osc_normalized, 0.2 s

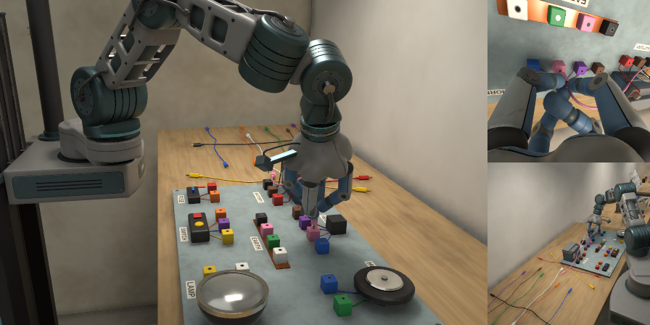R 496 -361 938, 15 36 -92, 50 77 39, 0, tips 0 -21 157, 11 0 157, 0 -23 109, -10 0 156. Base. Camera 250 -1026 1247, 16 93 -32, 99 -17 1

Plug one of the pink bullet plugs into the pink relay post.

[-0.004, -0.004, -0.002, 0.009, -0.032, 0.001, 1.00, 0.000, 0.000, 0.000, -0.035, 0.000, -0.021, 0.000, 0.000, 0.000, 0.026, 0.000, -0.015, 0.000, 0.000, 0.000]
